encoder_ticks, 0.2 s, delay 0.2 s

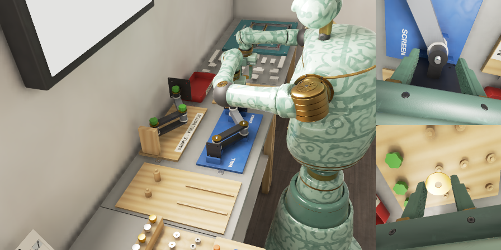R joints 45 60 -39 104 110 -122 -20, 448 -379 105, 0 -1 -100, -100 -6 0, 39. L joints 83 -10 -87 72 110 -110 31, 429 -122 116, 0 -1 -100, 100 8 0, 60. Torso joints 333. Base. Camera -27 1202 1018, 38 -71 -59, -91 -41 -8
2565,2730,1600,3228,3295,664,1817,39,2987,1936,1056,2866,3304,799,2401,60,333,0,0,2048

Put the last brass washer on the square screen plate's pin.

2715,2654,1480,3323,3421,541,2091,29,3046,2101,1043,3085,3379,789,2586,60,333,0,0,2048
